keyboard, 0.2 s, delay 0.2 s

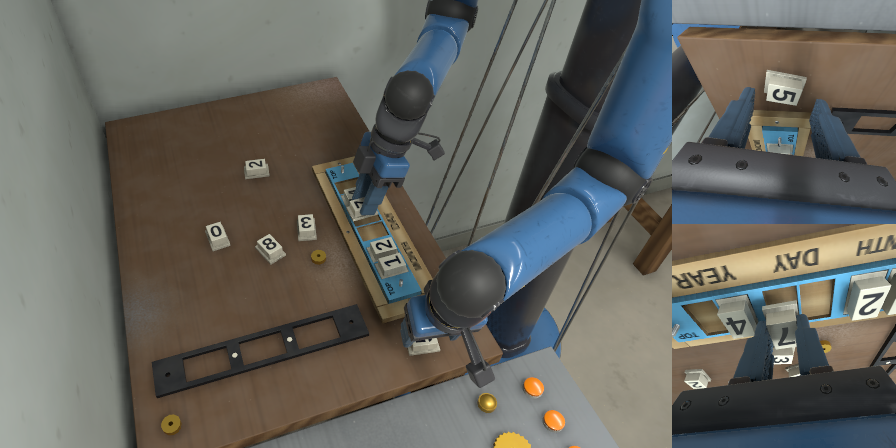R 51 721 698, -28 95 -11, 35 -1 -94, 27. L 138 720 425, -5 96 29, -99 -1 -17, 60. Base. Camera 782, 0 75 67, 100 0 0

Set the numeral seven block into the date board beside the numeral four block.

R> x9
